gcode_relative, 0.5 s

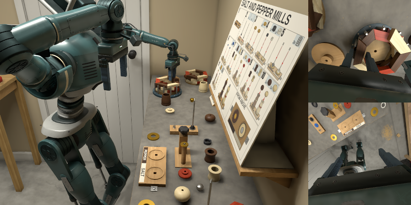R 300 -184 366, 0 0 -100, 0 -100 0, 110. L 293 599 78, 0 0 -100, -26 -97 0, 36. Base. Camera 646 -853 662, -28 85 -45, 95 31 0

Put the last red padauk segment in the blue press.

T1 G91 G1 X9.8 Y-1.0 Z-8.5 A0.1 B1.6 C-7.3 S94.0
T2 G91 G1 X-0.5 Y-9.2 Z14.7 A0.0 B0.0 C1.2 S35.8
